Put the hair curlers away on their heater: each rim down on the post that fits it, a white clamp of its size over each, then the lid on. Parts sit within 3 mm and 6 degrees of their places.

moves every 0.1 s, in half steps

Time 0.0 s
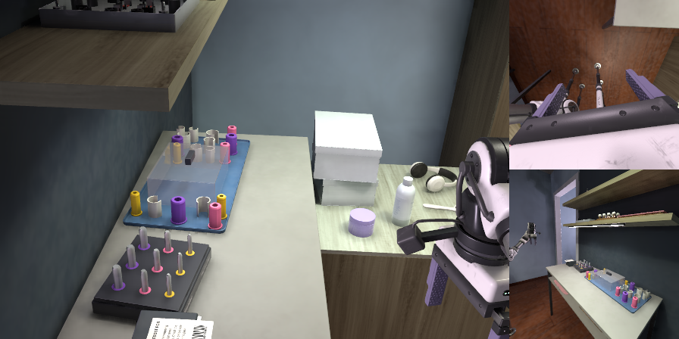C528 R565620368501600500479500598110e572605290

hold
R500496500
R500486500e500486500
R500470500e500470500
R500456500e500456500
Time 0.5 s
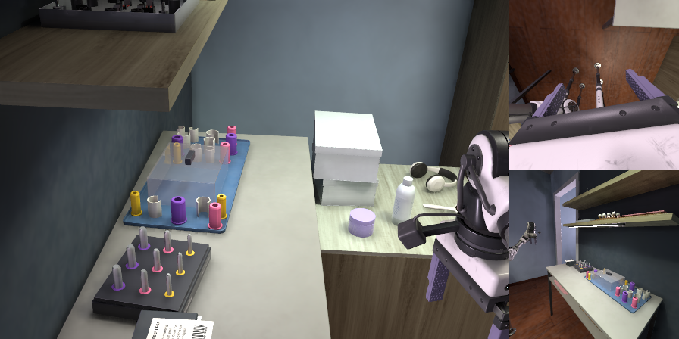C528 R565617368501600500479500598110e572602290

R500446500e501450502
R500446500e501450502
R500448500e501452502
R500454500e500456500
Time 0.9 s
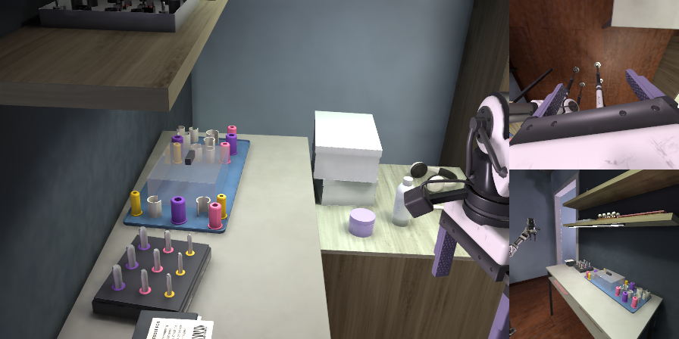C528 R565607368501600500479500598110e572592290

R500456500e500456500
R500458500e500456500
R500458500e500456500
R500456500e500456500
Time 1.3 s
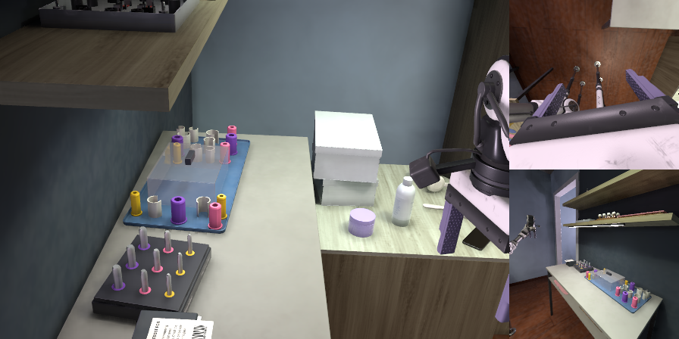C528 R565597368501600500479500598110e572583290

R500456500e500456500
R500458500e500456500
R500466500e498460497
R500478500e496470495
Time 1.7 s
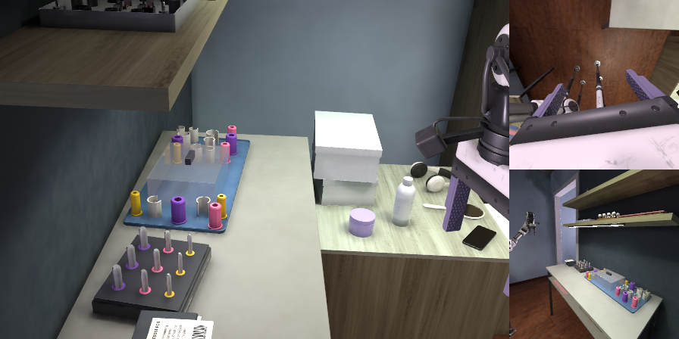C528 R565589368501600500479500598110e572575290

hold
hold
hold
hold
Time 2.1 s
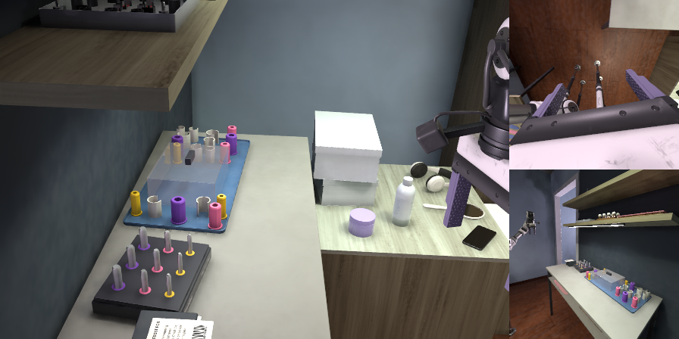C528 R565588368501600500479500598110e572573289

hold
hold
B501499499
B502496498
B503493496
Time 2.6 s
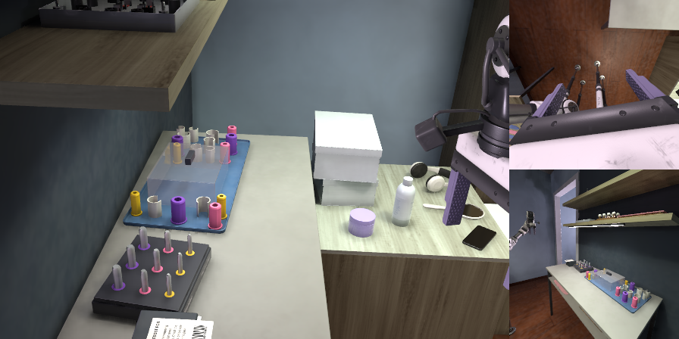C528 R565588369501600500479500598110e571573290

B504490494
B506488492
B507485490
B509481489
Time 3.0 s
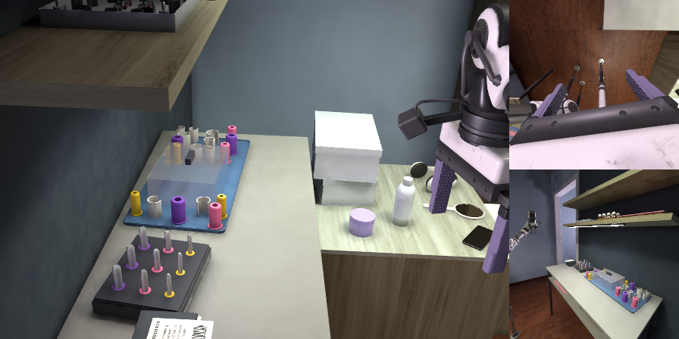C528 R562588375501600500481500598110e567573297

B510478487
B511476485
B512474483
B513471482
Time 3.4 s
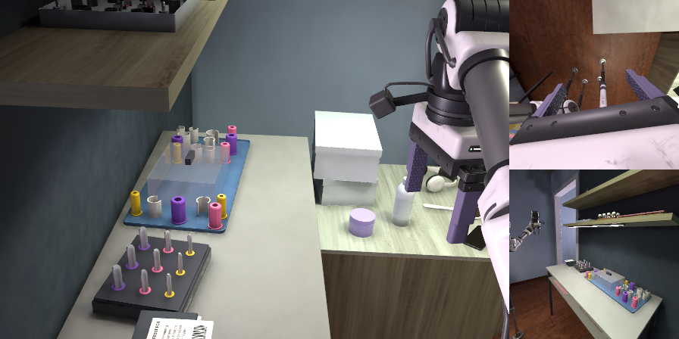C528 R557588391501600500485500599110e559573310

B514468481
B515466480
B516464478
B517462476
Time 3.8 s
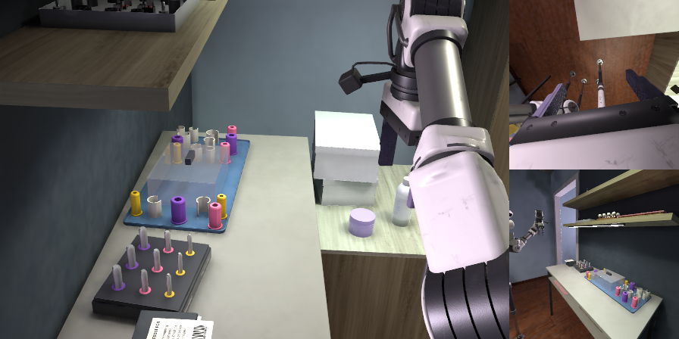C528 R551588411501600500491500600110e549573329

B518459475
B519458474
B520456474
B520455473
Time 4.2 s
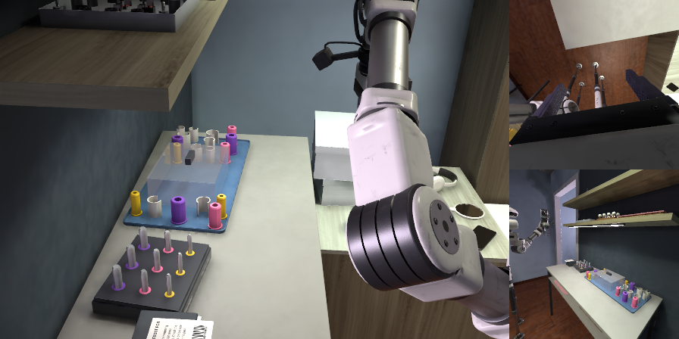C528 R545588436501600500498500600110e537573354

B520453472
B520452470
B521451470
B522451470
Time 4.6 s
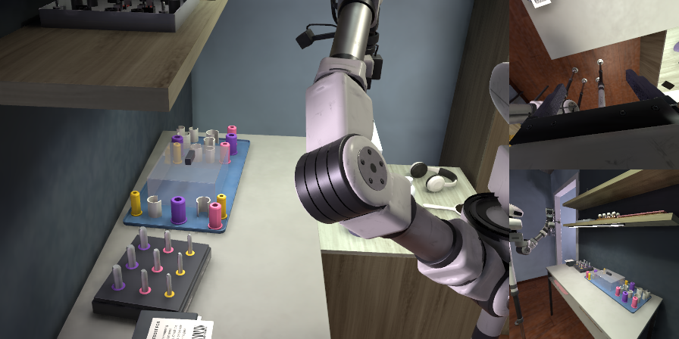C528 R541588464501600500507500600110e527573383

B522451470
B522450469
B522449469
B522449469
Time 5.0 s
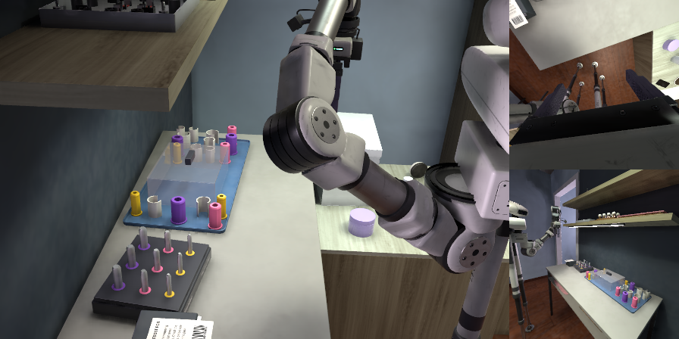C528 R539588495501600500515500599110e518573415

B522450469
B522450469
B522450470
B522451470
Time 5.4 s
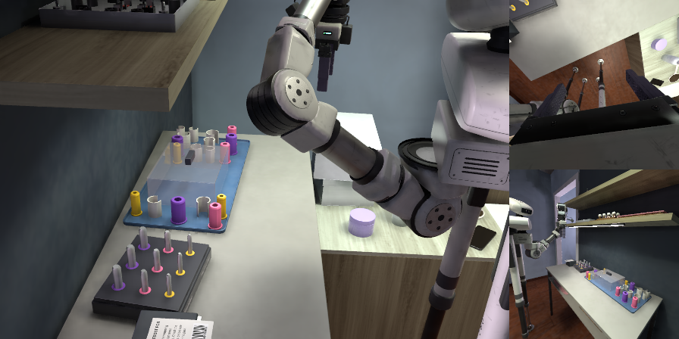C528 R540588525501600500524500597110e512573447

B521452471
B521453471
B520454472
B519456473
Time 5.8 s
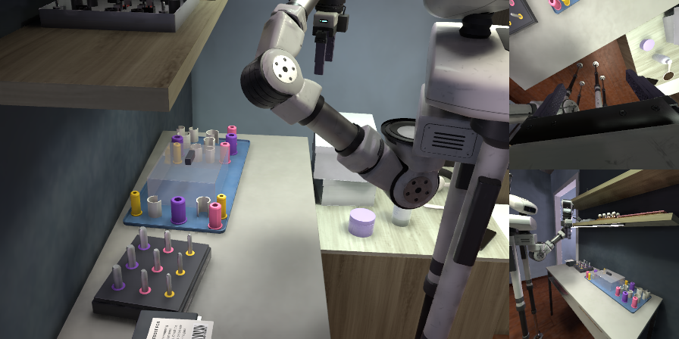C528 R543588553501600500531500595110e509573478

B519458474
B518460475
B518461476
B516463478
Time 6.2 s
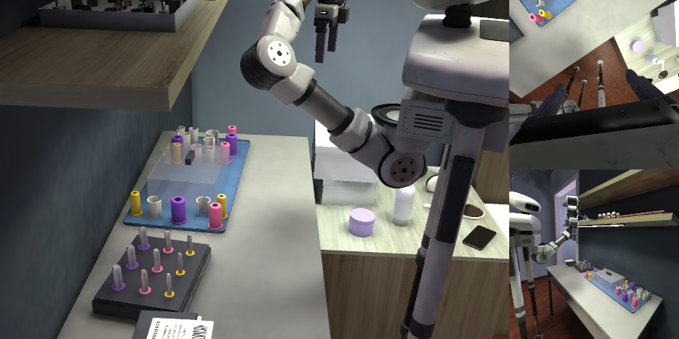C528 R547588574501600500537500593110e508573505

B516465479
B514468480
B514470481
B512472483
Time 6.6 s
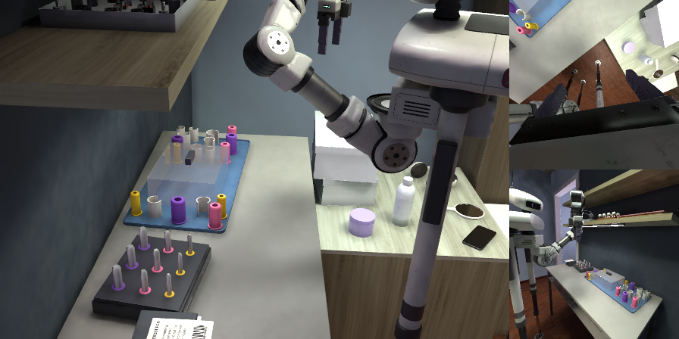C528 R552588596501600500543500590110e509573527

B511475485
B510478487
B509481488
B508483490
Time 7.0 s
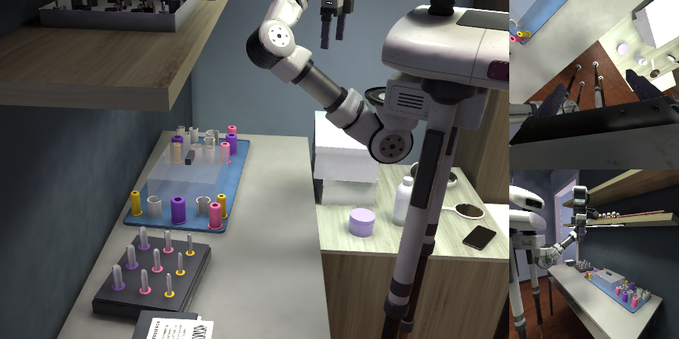C528 R556588608501600500546500589110e511573542

B506486491
B505489493
B504493495
B502496498
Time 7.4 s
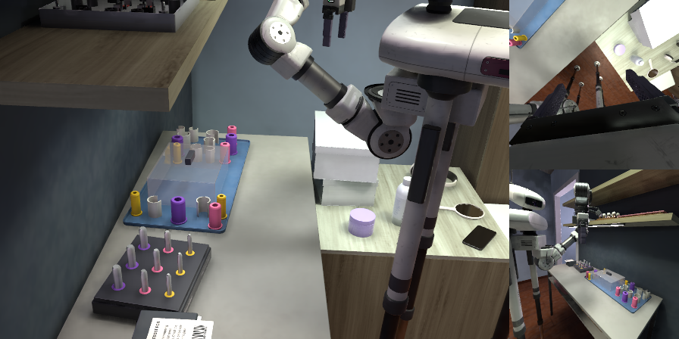C528 R558588614501600499548500588110e512573550

hold
hold
hold
hold
hold
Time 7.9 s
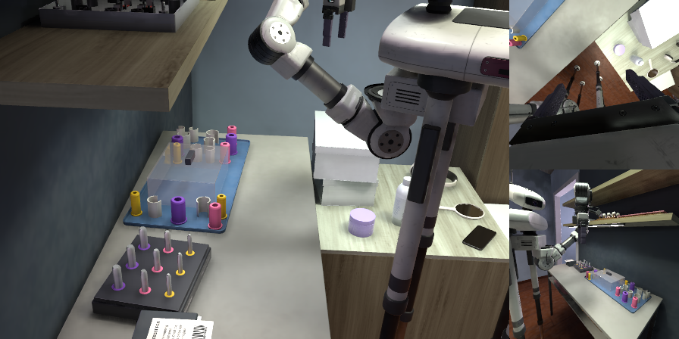C528 R558588614501600500548500588110e512573550

hold
E503501
E520508
E549520
E585534
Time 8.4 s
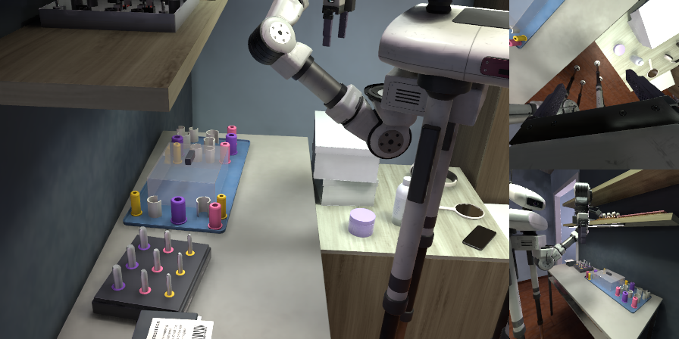C528 R558588614501600500548500588110e512573550

E618547
E642556
E654561
E653561
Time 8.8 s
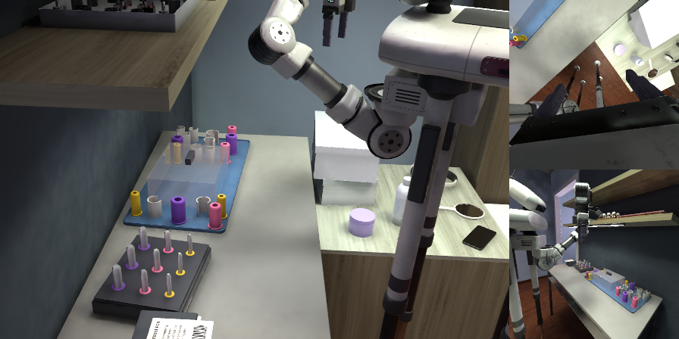C528 R558588614501600500548500588110e512573550

E640555
E614545
E579531
hold
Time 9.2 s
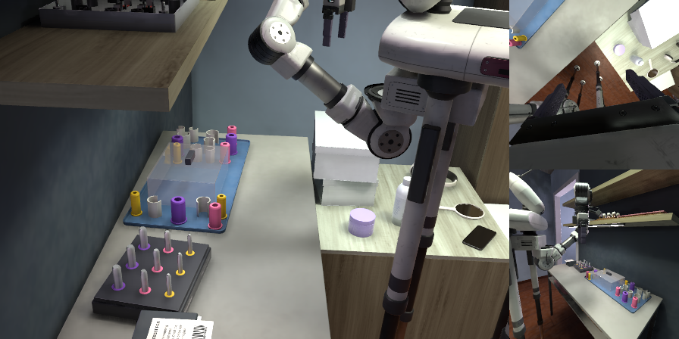C528 R558588614501600500548500588110e512573550

hold
hold
hold
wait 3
R483516483500496500500
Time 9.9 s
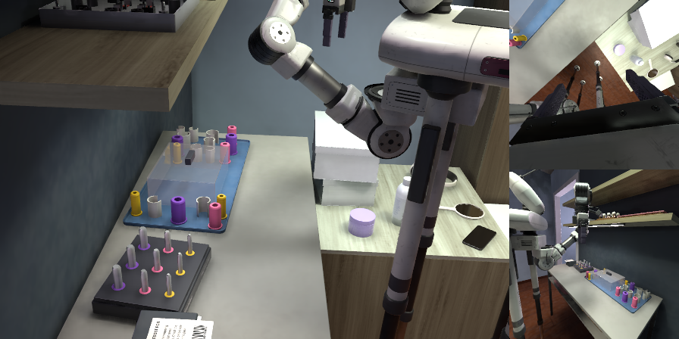C528 R558588614501600500548500588110e512573550

R463536464500490500500
R439558442500482500500
R426572428500476500460
R421578421500470500460e486554368
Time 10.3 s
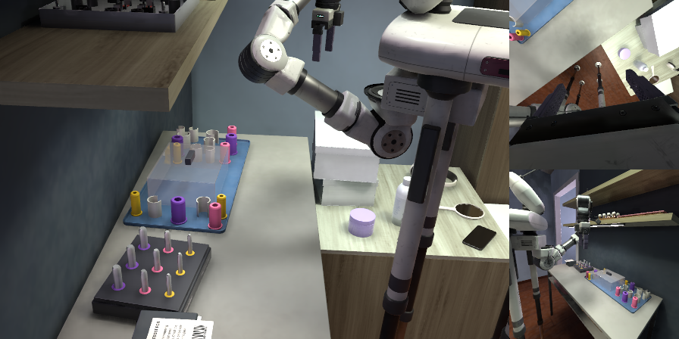C528 R548598604501600500538500593110e505583537

R420580419500468500460e510542352
R420578419498466500500e533528346
R419578421500464500500e547528355
R418578419500462500460e557526366
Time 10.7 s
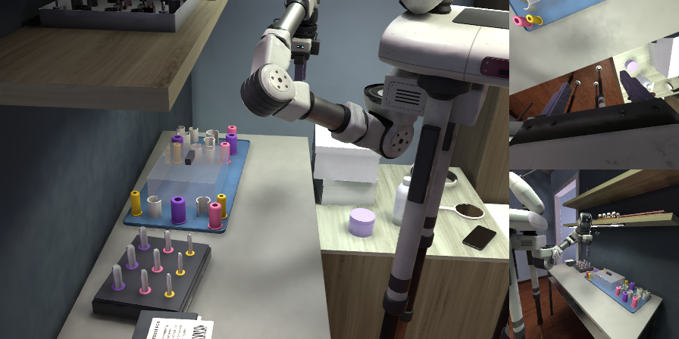C528 R532614588501600500515500599083e510590507

R418578419500460502465e563526379
R418578419498460502500e566524394
R418578419498460502500e565528409
R420578419500460500500e571516422
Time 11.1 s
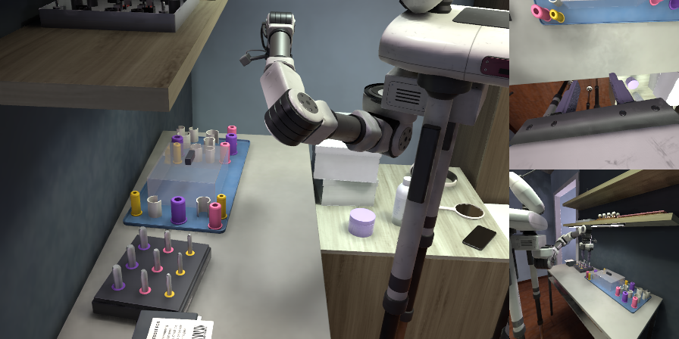C528 R515630572501600500488500599048e523596485

R420578419500460500500e565520433
R418578419500462502500e551532446
R417578422500464502500
R417578422500464502500
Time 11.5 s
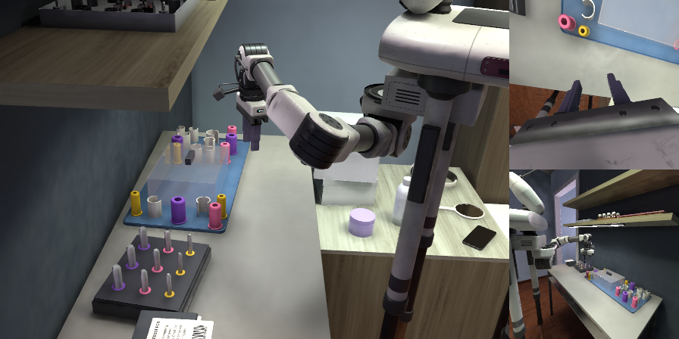C528 R499646556501600501462500592048e533603473

R419578421498466502500
R419580421498470502500
R421580425498472502500
R438572440500478500500
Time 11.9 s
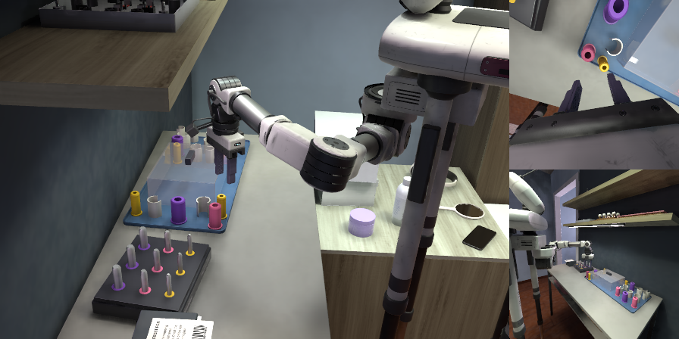C528 R484663540500600500443500582048e538612468

R456556461500486500500
R476532482
R491512494498498502500
hold
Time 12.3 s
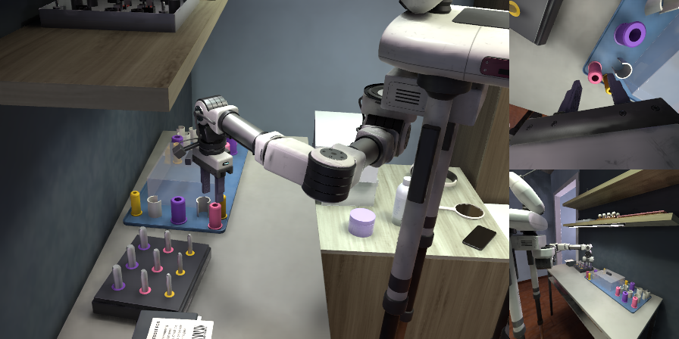C528 R478670534501600500438500578048e538616467

hold
hold
R505506505
R512516508
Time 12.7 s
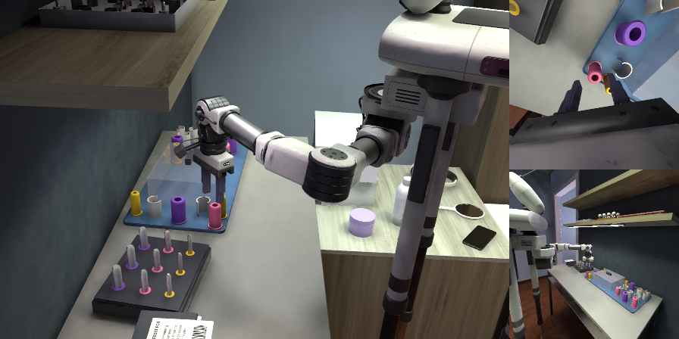C528 R479671535500600500438500578048e538616467

R511532506
R505546503
R500554500
R498552500500500500475
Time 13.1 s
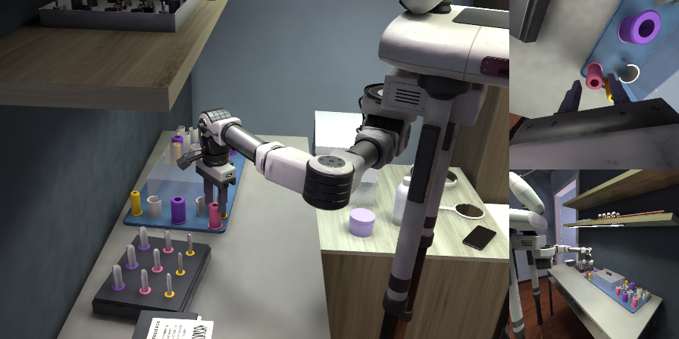C528 R480680536500600500438500578048e538620467

R500538500
R500522500
R500508500
hold
